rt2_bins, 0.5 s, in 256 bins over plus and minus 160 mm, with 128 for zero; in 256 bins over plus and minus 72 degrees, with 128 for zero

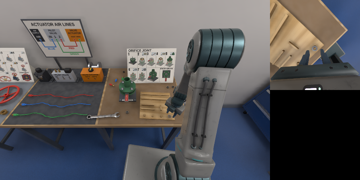R 417 -27 59, 0 1 -100, -60 -80 0, 38. Base. Camera 1 162 740, 65 10 -75, 14 -99 0

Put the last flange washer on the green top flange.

0 128 128 112 128 128 128 174 128 128 128
